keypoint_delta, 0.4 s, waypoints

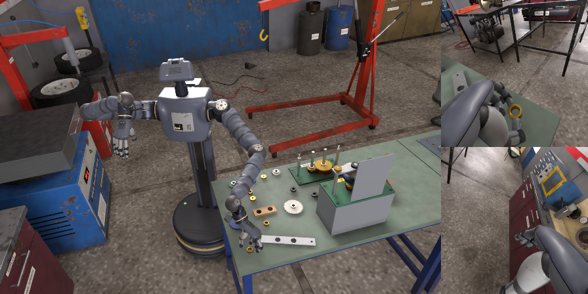R -491 819 1135, 0 100 0, -18 0 -98, 96, tips 15 -12 123, 21 106 124, 4 106 125, -13 107 122, -28 104 102. L 21 1187 809, -17 90 -41, -92 1 39, 11, tips 17 -29 106, 17 -65 108, 6 -45 64, -10 -43 57, -22 -42 52. Base. Camera 1230, -5 60 80, 100 9 0

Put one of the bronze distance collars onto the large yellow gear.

R500500500500500501500500501 L551439554510500497490501505t500494498i501506497m500500500r500499499l500500500 B500500500
